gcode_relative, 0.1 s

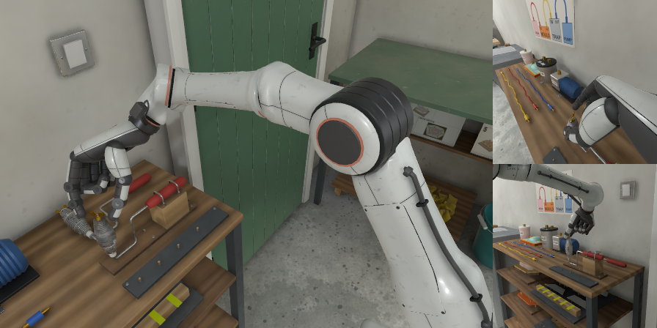R 725 38 167, -19 54 -82, 94 33 0, 28, tips 21 32 176, 22 102 178, 9 62 103, -14 59 91, -30 55 83. Camera 204 350 696, 38 -69 -62, -88 -47 -2

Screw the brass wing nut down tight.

G91 G1 X-0.9 Y0.3 Z0.3 A-3.5 B-1.2 C0.0 S28.4
M100 (little) -0.7 0.1 1.1
